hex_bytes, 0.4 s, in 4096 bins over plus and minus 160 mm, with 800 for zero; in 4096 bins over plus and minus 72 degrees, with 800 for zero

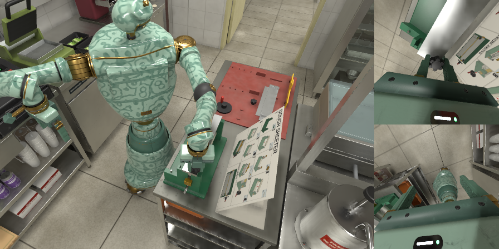R -472 640 524, 0 100 0, -86 0 51, 110. L 42 725 425, 0 100 1, 100 0 -2, 32. Base. Camera 1780, 1 75 66, 100 -1 0

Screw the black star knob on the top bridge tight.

8008008008008008000008018038017FE801A16FFF800800800
